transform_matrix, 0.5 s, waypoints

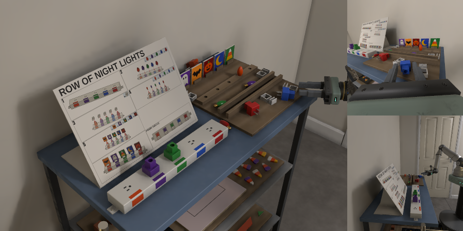R 423 -249 920, 99 7 -9, 7 -100 0, 40. Base. Camera 493 1015 1703, 24 -76 -61, -95 -30 0
matrix: 0.086 0.069 0.994 0.423 0.006 -0.998 0.069 -0.249 0.996 0.000 -0.086 0.920; gripper: 0.040
base: 0.000 0.000 0.000

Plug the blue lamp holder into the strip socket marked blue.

matrix: 0.081 0.065 0.995 0.452 0.005 -0.998 0.064 -0.246 0.997 0.000 -0.081 0.890
